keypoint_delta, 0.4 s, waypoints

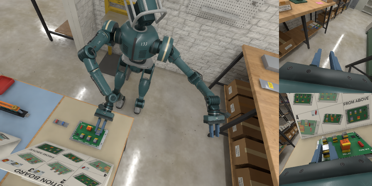R -136 838 264, -27 32 -91, -96 -1 28, 21. L 559 767 242, 11 55 -83, -99 -1 -14, 27. Base. Camera 888, 11 83 55, 99 -13 0

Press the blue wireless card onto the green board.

R502503500480502505520503494 L500500500 B500500500
